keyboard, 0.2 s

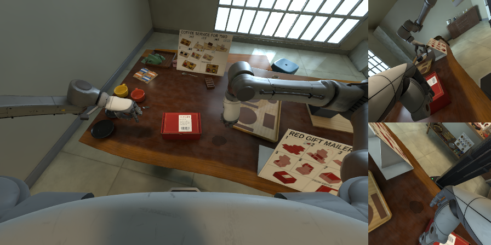R 205 520 370, 0 88 47, 0 47 -88, 50, tips 11 5 134, 16 96 135, 7 47 80, -11 43 72. L -227 528 351, 24 97 1, -97 24 -3, 0, tips 23 -48 87, 19 -51 134, 7 -47 80, -11 -44 72. Base. Head 0 57. Camera 755, 0 84 54, 100 0 0

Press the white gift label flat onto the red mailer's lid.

R> w1
